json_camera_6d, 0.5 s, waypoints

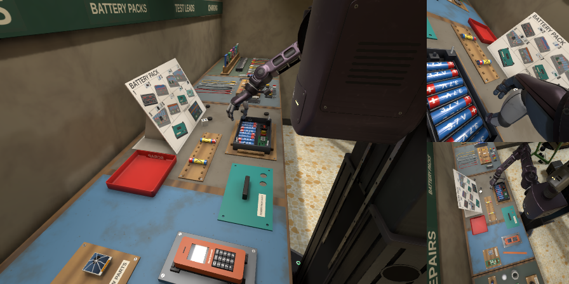R 107 -109 904, -2 85 53, -98 8 -18, 38, tips 13 14 104, 20 64 106, 6 65 105, -9 33 55, -18 33 50. Base. Camera 1266, -1 -84 -54
{"arm": {"position": [0.107, -0.109, 0.904], "rotation": [0.195, 0.520, -0.831, -0.981, 0.084, -0.178], "gripper": 0.038, "thumb": [0.013, 0.014, 0.104], "index": [0.020, 0.064, 0.106], "middle": [0.006, 0.065, 0.105], "ring": [-0.009, 0.033, 0.055], "little": [-0.018, 0.033, 0.050]}, "base": [0.000, 0.000, 0.000]}

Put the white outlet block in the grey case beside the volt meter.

{"arm": {"position": [0.043, -0.120, 0.922], "rotation": [-0.416, 0.487, -0.768, -0.909, -0.249, 0.334], "gripper": 0.038, "thumb": [0.013, 0.013, 0.104], "index": [0.020, 0.065, 0.106], "middle": [0.006, 0.065, 0.105], "ring": [-0.009, 0.033, 0.055], "little": [-0.017, 0.033, 0.049]}, "base": [0.000, 0.000, 0.000]}
